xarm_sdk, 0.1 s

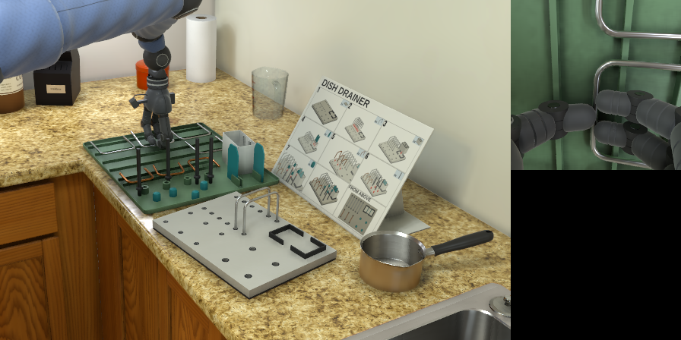R 895 128 13, 0 0 -100, 41 91 0, 0, tips 0 -12 159, 15 9 160, -15 9 160. Base. Camera -488 -1189 839, 74 52 -43, 59 -81 4
arm.set_servo_cartesian([895.4, 127.9, 13.2, -179.8, 0.0, 156.0])
arm.set_gripper_position(0)
arm.move_thumb(0.0, -11.6, 158.7)
arm.move_index(15.2, 9.0, 160.2)
arm.move_middle(-15.2, 9.3, 159.7)
base.move(0.0, 0.0, 0.0)

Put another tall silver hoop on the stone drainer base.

arm.set_servo_cartesian([895.5, 127.8, 16.9, -179.8, 0.0, 156.0])
arm.move_thumb(0.0, -7.7, 156.7)
arm.move_index(15.2, 6.1, 159.1)
arm.move_middle(-15.2, 6.5, 158.6)
